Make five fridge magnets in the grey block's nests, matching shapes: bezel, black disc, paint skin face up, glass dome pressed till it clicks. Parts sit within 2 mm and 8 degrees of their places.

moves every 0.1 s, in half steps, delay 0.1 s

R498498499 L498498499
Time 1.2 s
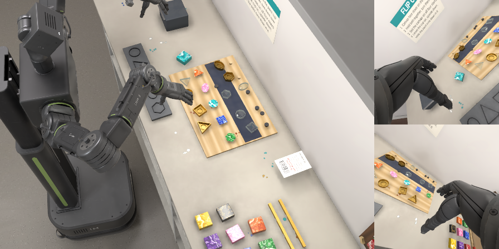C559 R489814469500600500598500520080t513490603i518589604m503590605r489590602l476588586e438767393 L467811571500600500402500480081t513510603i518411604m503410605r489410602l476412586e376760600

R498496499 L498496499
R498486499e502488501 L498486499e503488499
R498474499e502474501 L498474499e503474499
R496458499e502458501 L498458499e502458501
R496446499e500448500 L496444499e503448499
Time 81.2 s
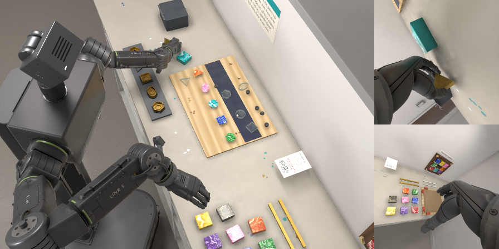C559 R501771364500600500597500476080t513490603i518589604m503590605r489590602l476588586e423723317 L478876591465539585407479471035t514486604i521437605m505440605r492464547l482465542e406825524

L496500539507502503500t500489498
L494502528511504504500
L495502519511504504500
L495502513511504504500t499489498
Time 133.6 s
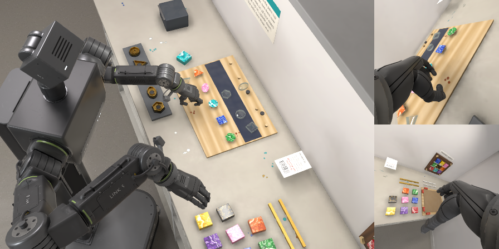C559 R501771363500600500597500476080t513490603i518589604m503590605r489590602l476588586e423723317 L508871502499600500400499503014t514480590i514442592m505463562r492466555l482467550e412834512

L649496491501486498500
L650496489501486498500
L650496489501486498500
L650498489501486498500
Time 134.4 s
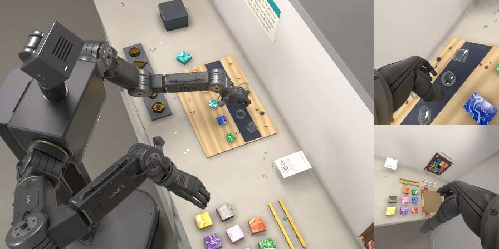C559 R501771363500600500597500476080t513490603i518589604m503590605r489590602l476588586e422723317 L554871499499600500401499488015t514480590i514442592m505463562r492466555l482467550e454834502

L628508489501486498500
L600518491
L562530494501494498500
L529532496
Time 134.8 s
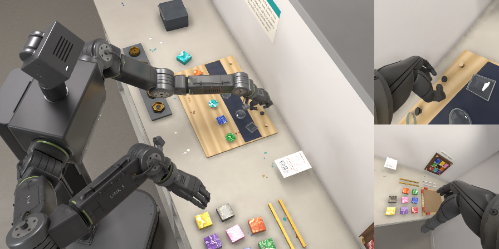C559 R501771363500600500597500476080t513490603i518589604m503590605r489590602l476588586e422723317 L575874497499600500402499481015t514480590i514442592m505463562r492466555l482467550e478821493

L509524499
hold
L498504499501500498500
hold
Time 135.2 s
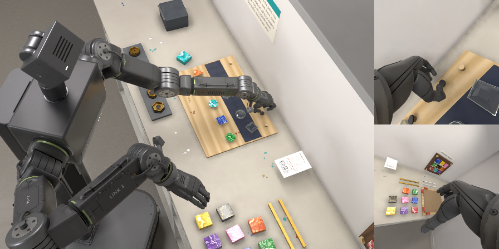C559 R501771363500600500597500476080t513490603i518589604m503590605r489590602l476588586e422723317 L577877497499600500402499481015t514480590i514442592m505463562r492466555l482467550e480819492

hold
hold
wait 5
L496496500
hold
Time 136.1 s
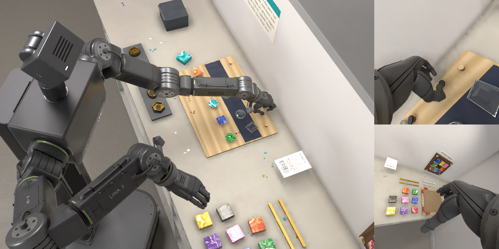C559 R501771363500600500597500476080t513490603i518589604m503590605r489590602l476588586e422723317 L577877497500600500402500481015t514480590i514442592m505463562r492466555l482467550e480819492

hold
hold
hold
L498508499
L498518499
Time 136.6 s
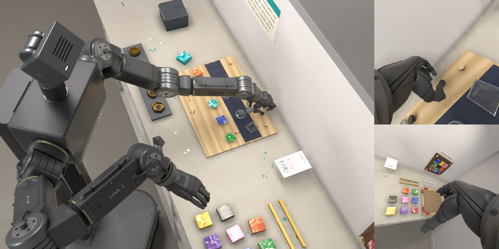C559 R501771363500600500597500476080t513490603i518589604m503590605r489590602l476588586e422723317 L577877497500600500402500480015t514480590i514442592m505463562r492466555l482467550e480819492

L498522499
L496522500t500497500i500503500
L496514500t500495500i500506500
L496508500
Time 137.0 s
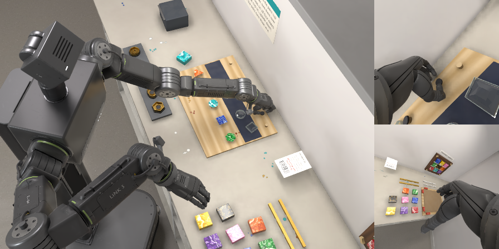C559 R501771363500600500597500476080t513490603i518589604m503590605r489590602l476588586e422723317 L577880497500600500402500481012t514478591i514443592m505463562r492466555l482467550e481818491

Li501506500
Li501506500
Lt501498500i501506500
Lt500501500i500502499
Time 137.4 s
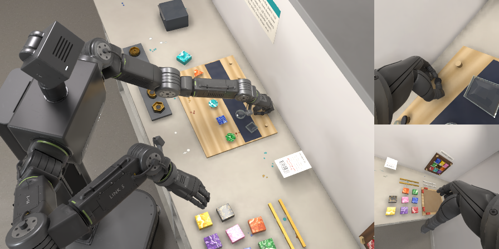C559 R501771363500600500597500476080t513490603i518589604m503590605r489590602l476588586e422723317 L577881497500600500402500481006t514475591i515450593m505463562r492466555l482467550e481818491

Lt500498498i500503497m500500499r500500499l500500498
Lm500500497r500500497
Lt501495498i501504498l500500498
Lm500500497r500500498l500500498
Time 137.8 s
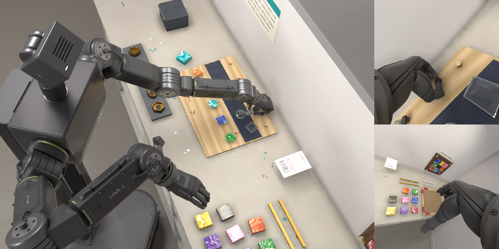C559 R501771363500600500597500476080t513490603i518589604m503590605r489590602l476588586e422723317 L577881497500600500402500481006t514475590i515450592m505463560r492466553l482467548e481818491

Lt501497499m500500497r500500498
Ll500499498
hold
Lt500496498m500500499r500499499
L498494499
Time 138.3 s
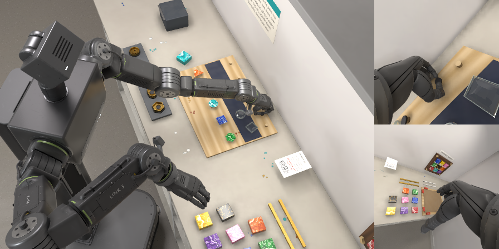C559 R501771363500600500597500476080t513490603i518589604m503590605r489590602l476588586e422723317 L577881497500600500402500481006t515475591i515450592m506463557r492466551l482466546e481818491

L498492499
L497480501
L495462502
L475448510500498500500
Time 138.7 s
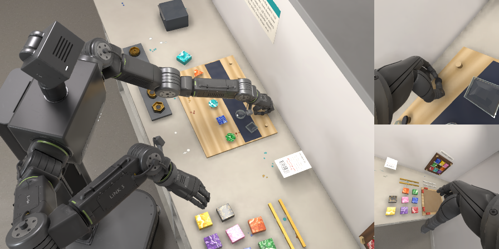C559 R501771363500600500597500476080t513490603i518589604m503590605r489590602l476588586e422723317 L577880497500600500402500481006t515475591i515450592m506463556r492465550l482466546e480819491

L443442521500496500500
L406452533500494500500
L381468542500492500500
L366484547500490500500
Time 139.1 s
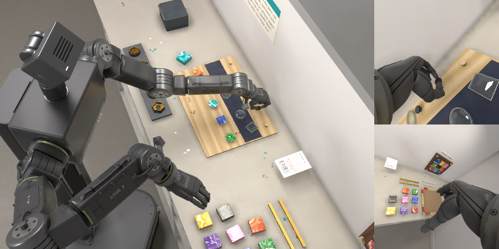C559 R501771363500600500597500476080t513490603i518589604m503590605r489590602l476588586e422723317 L568871500500600500402500478006t515475591i515450592m506463556r492465550l482466546e467828498

L360494551500490500500
L358498553499490502500
L358500553499492502500
L358500553499492502500
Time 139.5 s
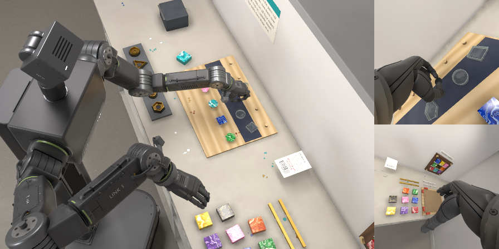C559 R501771364500600500597500476080t513490603i518589604m503590605r489590602l476588586e422723317 L546870508501600500404501473006t515475591i515450592m506463556r492465550l482466546e446835505

L358500553499492502500
L358500553499490502500
L358500551499490502500
L360500551502490501500
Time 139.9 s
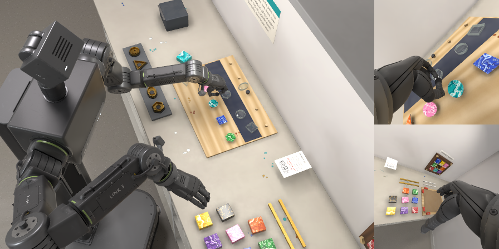C559 R501771364500600500597500476080t513490603i518589604m503590605r489590602l476588586e423723317 L527870516500600500405500469006t515475591i515450592m506463556r492465550l482466546e430837509

L360498553502490501500
L358500553502490501500
L358500553499490502500
L358500553499490502500
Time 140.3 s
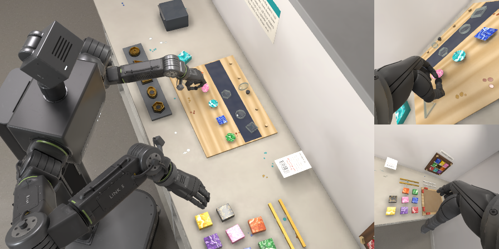C559 R501771363500600500597500476080t513490603i518589604m503590605r489590602l476588586e423723317 L502870525501600500407501464006t515475591i515450592m506463556r492465550l482466546e403832510

L360500553499490502500e372440498
L360498553500492500500e374422505
L360498553500492500500e380414501
L365498551500492500500e391414493
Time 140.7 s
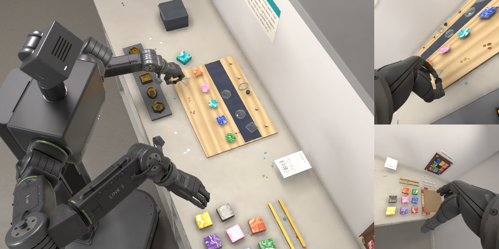C559 R501771363500600500597500476080t513490603i518589604m503590605r489590602l476588586e423723317 L480870533500600500409500459006t515475591i515450592m506463556r492465550l482466546e383822510

L375498546502492501500e407424479
L393502538502492501500e430442471
L418506531e450458474
L445508520500496500500
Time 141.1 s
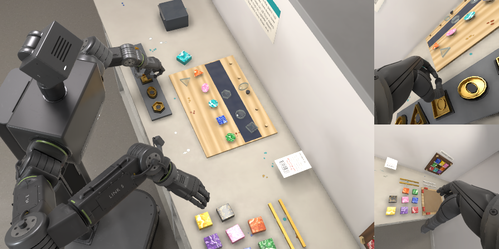C559 R501771363500600500597500476080t513490603i518589604m503590605r489590602l476588586e423723317 L461870540500600500411500455006t515475591i515450592m506463556r492465550l482466546e370811507

L470506512
L487504506499498502500
hold
hold
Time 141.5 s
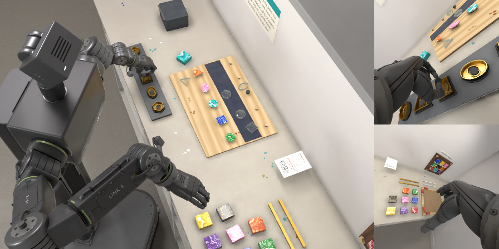C559 R501771363500600500597500476080t513490603i518589604m503590605r489590602l476588586e423723317 L456871542500600500411500454006t515475591i515450592m506463556r492465550l482466546e368809506

hold
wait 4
L501500498
hold
hold
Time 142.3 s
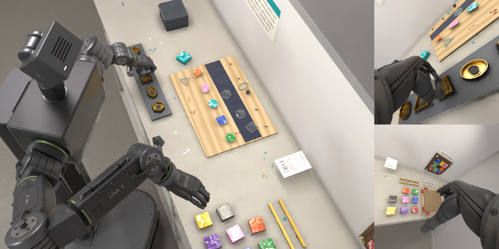C559 R501771363500600500597500476080t513490603i518589604m503590605r489590602l476588586e423723317 L456871542500600500411500454006t515475591i515450592m506463556r492465550l482466546e368809506

L500500500
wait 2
L490508505501500498500
L483516506
L483524506
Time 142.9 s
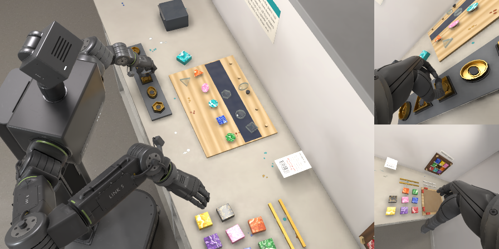C559 R501771363500600500597500476080t513490603i518589604m503590605r489590602l476588586e423723317 L456872542500600500411500454006t515475591i515450592m506463556r492465550l482466546e368809505

L488526504t500497498i500503499r500500499
L495520502t500499500i500501500
Lt500501500i500499500r500500501
L500506500t500502500r500500501
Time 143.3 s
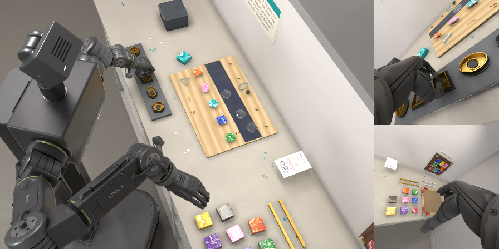C559 R501771363500600500597500476080t513490603i518589604m503590605r489590602l476588586e423723317 L454875543500600500411500454006t515475591i515450592m506463556r492465550l482466546e368810505

Lt500503500i500497500
Lt500502500i500495500m500500503r500500502l500500501
Lt499500500i499496499m500500505l500501503
Lt500499500m500500505r499500503l500501503
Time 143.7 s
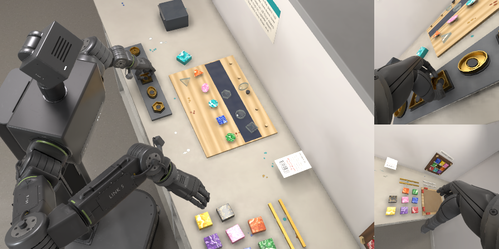C559 R501771363500600500597500476080t513490603i518589604m503590605r489590602l476588586e423723317 L454876543500600500411500454010t515478591i515446592m506463558r492466552l482466546e368810505

hold
Lm500500502r500500502l500500501
Ll500500501
hold
Lr500501501
L503490499
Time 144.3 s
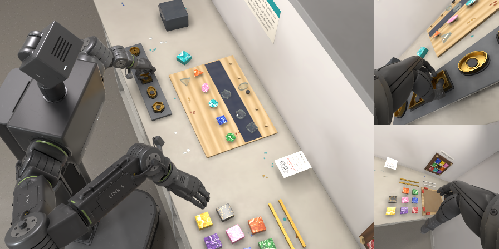C559 R501771363500600500597500476080t513490603i518589604m503590605r489590602l476588586e423723317 L454876543500600500411500454010t515477591i514445591m506464562r492466555l482467549e368810505

L510472497
L534464494t500503500i500497500
L569470488500502500500
L603482482
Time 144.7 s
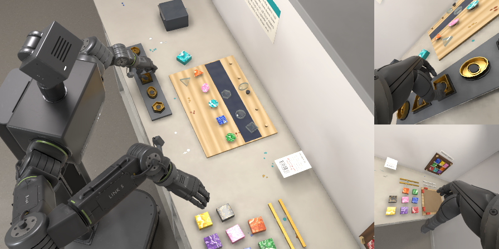C559 R501771363500600500597500476080t513490603i518589604m503590605r489590602l476588586e423723317 L457872542500600500411500454012t515478591i514443591m506464562r492467555l482467550e368810505

L624492479500502500500
L635494477500502500500
L638496476500502500500
L638496476
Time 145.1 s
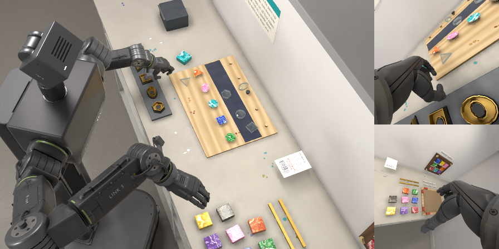C559 R501771364500600500597500476080t513490603i518589604m503590605r489590602l476588586e423723317 L476871539500600500411500455014t515479591i514442591m506463562r492467555l482467550e381820510

L636496475501502498500
L636496475501504498500
L636496475
L635496477
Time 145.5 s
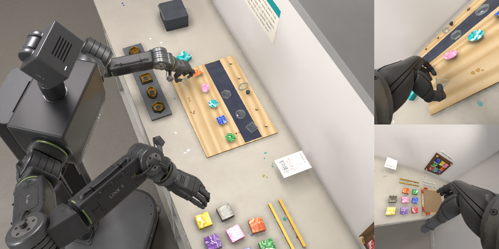C559 R501771363500600500597500476080t513490603i518589604m503590605r489590602l476588586e423723317 L498871535500600500410500456014t515480591i514442591m506463562r492467555l482467550e400830513

L635496477500502500500
L635496477
L634496474501504498500
L634496474501504498500
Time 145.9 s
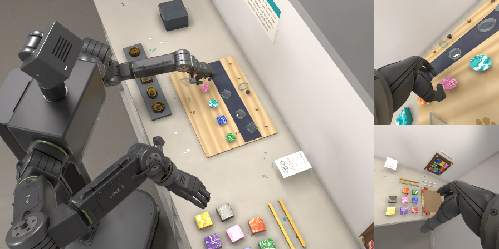C559 R501771364500600500597500476080t513490603i518589604m503590605r489590602l476588586e423723317 L523871531499600500409499458014t515480591i514442591m506463562r492467555l482467550e427834514

L634496474
L636496475
L636496475501502498500
L630500475501504498500
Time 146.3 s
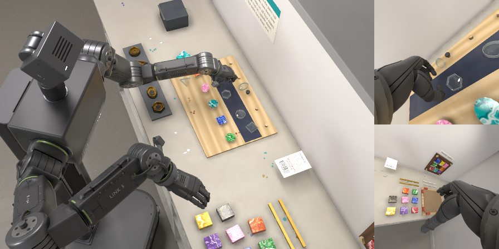C559 R501771364500600500597500476080t513490603i518589604m503590605r489590602l476588586e422723317 L542871527500600500409500459014t515480591i514442591m506463562r492467555l482467550e444833512

L618506477
L593514480
L559526486
L529528492
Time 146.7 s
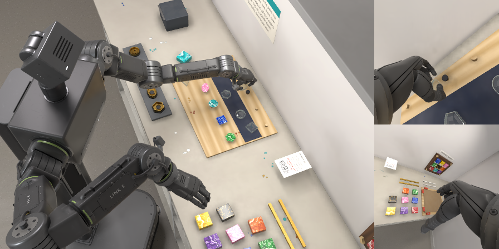C559 R501771364500600500597500476080t513490603i518589604m503590605r489590602l476588586e422723317 L561872524500600500408500460014t515480591i514442591m506463562r492467555l482467550e463827507

hold
hold
hold
hold
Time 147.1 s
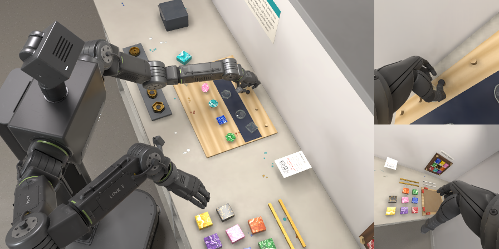C559 R501771364500600500597500476080t513490603i518589604m503590605r489590602l476588586e422723317 L563875523500600500408500460014t515480591i514442591m506463562r492467555l482467550e467825505

hold
L498500499
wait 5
L496496499
hold
hold
hold
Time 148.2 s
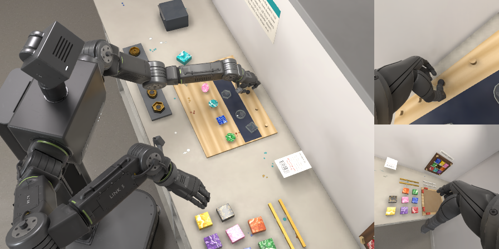C559 R501771364500600500597500476080t513490603i518589604m503590605r489590602l476588586e422723317 L563876523500600500408500460014t515480591i514442591m506463562r492467555l482467550e467825505

L498504499
L498510499
L498514499
L498514499t500497500i500502500
L498510499500500500500t500495500i500505500
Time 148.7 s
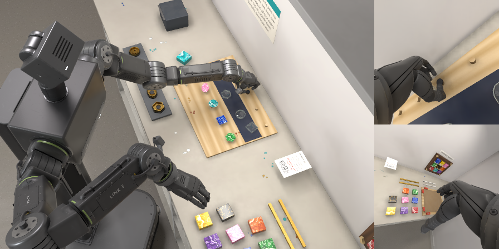C559 R501771364500600500597500476080t513490603i518589604m503590605r489590602l476588586e422723317 L563877523500600500408500460014t515480591i514442591m506463562r492467555l482467550e467825505

L498506499
Li501505500
L498500499t500498500i501505500
Li501505500
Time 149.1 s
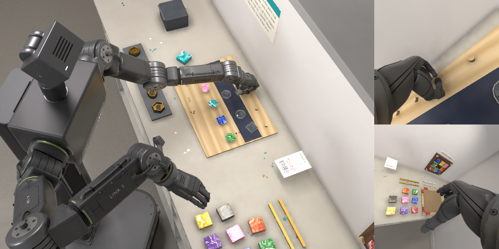C559 R501771364500600500597500476080t513490603i518589604m503590605r489590602l476588586e422723317 L563879523500600500408500460007t515475591i515447591m506463562r492467555l482467550e468825504

Li500503500
Lt500499499i500502499m500500499r500500499
Lt500498498i500502498m500500497r500500498l501499498
Lt501497498i501504498r500500497
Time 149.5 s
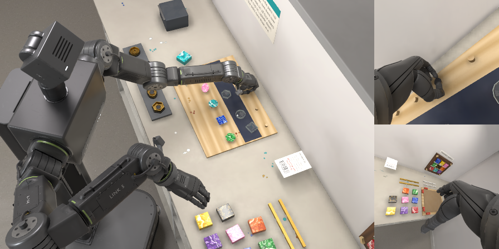C559 R501771364500600500597500476080t513490603i518589604m503590605r489590602l476588586e422723317 L563879523500600500408500460006t514475591i515450592m506463562r492467555l482467550e468825504

Lt501496498m500500497
Lm500500497r500500498l500500498
Lr500500498
Lm500500498l500500498
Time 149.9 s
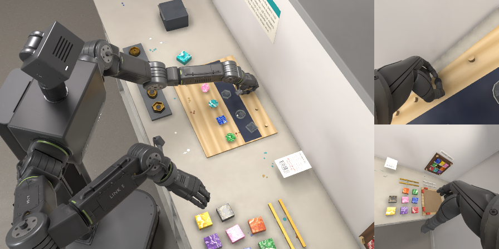C559 R501771364500600500597500476080t513490603i518589604m503590605r489590602l476588586e422723317 L563879523500600500408500460006t515475590i516450592m506463558r492467552l482466547e468825504

L498496499
L498494499
L497492501r500499499
L493480502
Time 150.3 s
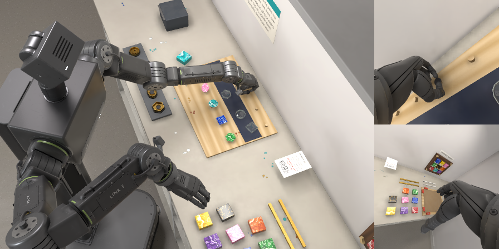C559 R501771364500600500597500476080t513490603i518589604m503590605r489590602l476588586e422723317 L563879523500600500408500460006t515475590i516450592m506463556r492467551l482466545e468825504

L488462504
L466452515
L430456531500502500500
L397468546
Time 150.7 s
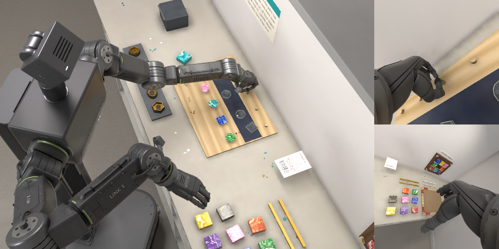C559 R501771363500600500597500476080t513490603i518589604m503590605r489590602l476588586e422723317 L562874524500600500408500460006t515475590i516450592m506463556r492466550l482466545e465826506

L373482556
L365490562499502502500
L360496562499504502500
L360498562
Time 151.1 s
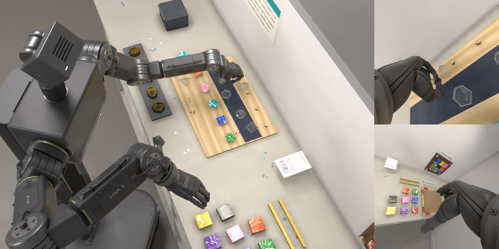C559 R501771364500600500597500476080t513490603i518589604m503590605r489590602l476588586e422723317 L545870532501600500408501461006t515475590i516450592m506463556r492466550l482466545e448831514

L360500562
L360500564500502500500
L360500564500502500500
L360498564
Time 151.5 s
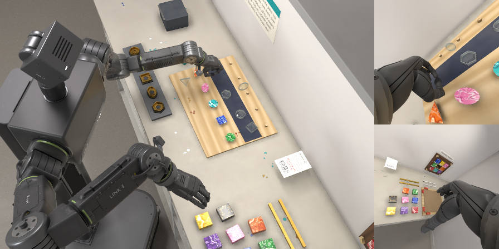C559 R501771364500600500597500476080t513490603i518589604m503590605r489590602l476588586e423723317 L523870542500600500407500463006t515475590i516450592m506463556r492466550l482466545e427831521

L360498564499502502500
L360498564
L360500564500504500500
L362500565
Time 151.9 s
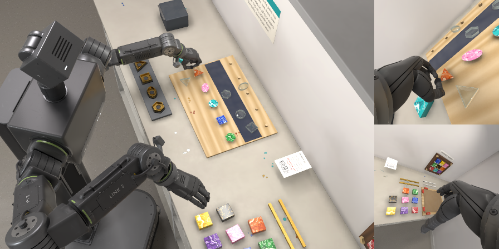C559 R501771364500600500597500476080t513490603i518589604m503590605r489590602l476588586e423723317 L498870553500600500407500464006t515475590i516450592m506463556r492466550l482466545e403824523

L362498565
L362498563502502501500
L362498563
L362498565502502501500e428460477
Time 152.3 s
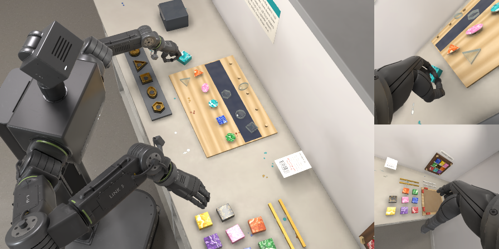C559 R501771364500600500597500476080t513490603i518589604m503590605r489590602l476588586e423723317 L479870562501600500406500465006t515475590i516450592m506463556r492466550l482466545e390818523

L362498565e443482463
L365498562500502500500e458494458
L373500556e472504461
L392502546e484510468
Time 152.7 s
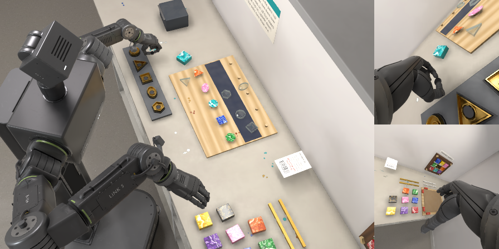C559 R501771364500600500597500476080t513490603i518589604m503590605r489590602l476588586e423723317 L458870572501600500406501466006t515475590i516450592m506463556r492466550l482466545e380813519

L418506535499502502500e493508480
L446508524
L470506512
hold
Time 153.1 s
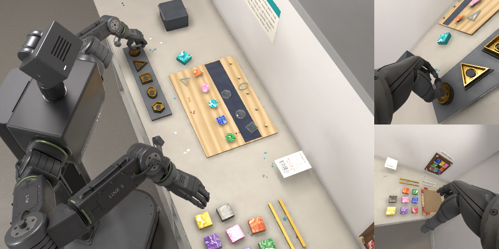C559 R501771364500600500597500476080t513490603i518589604m503590605r489590602l476588586e423723317 L443871579500600500405500467006t515475590i516450592m506463556r492466550l482466545e378814515

hold
hold
hold
hold
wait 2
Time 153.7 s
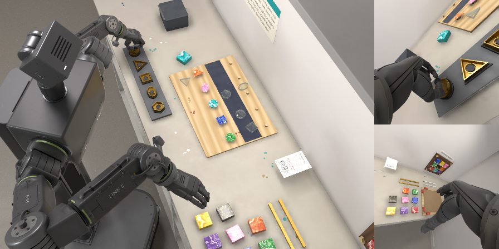C559 R501771364500600500597500476080t513490603i518589604m503590605r489590602l476588586e423723317 L441871580500600500405500467006t515475590i516450592m506463556r492466550l482466545e378814515

hold
L500500500
Lt499497499i500505497r500499499
hold
L500500500
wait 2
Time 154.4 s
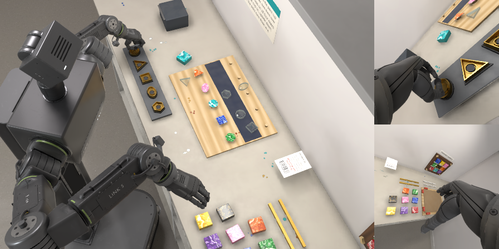C559 R501771364500600500597500476080t513490603i518589604m503590605r489590602l476588586e423723317 L441871580500600500405500467006t514475591i515450591m506463556r492465549l482466545e378814515

L490508503501500498500
L485516505
L483524504
L490526503t501497499i501503499
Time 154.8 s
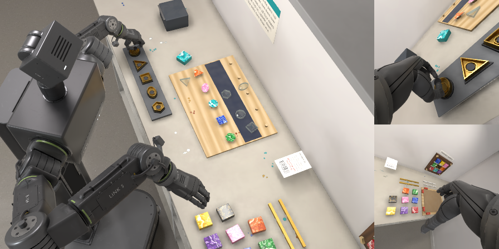C559 R501771364500600500597500476080t513490603i518589604m503590605r489590602l476588586e423723317 L441872580500600500405500468006t514475591i515450591m506463556r492465549l482466545e378815514

L496520500t500499500i500501500
L498512499t500501500i500499500
Lt500502500i500498500
L498502499t500503500i500497500
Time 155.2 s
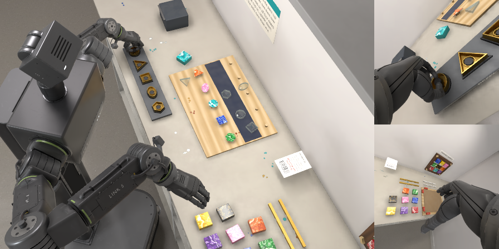C559 R501771364500600500597500476080t513490603i518589604m503590605r489590602l476588586e423723317 L439876580501600500405501468007t514476591i515450591m506463556r492465549l482466545e379816514

Lt500501500i499495500m500500503r500501502l500500501
Lm500500504r500501504l500500502
Lm500500505l500500503
Lr500500504
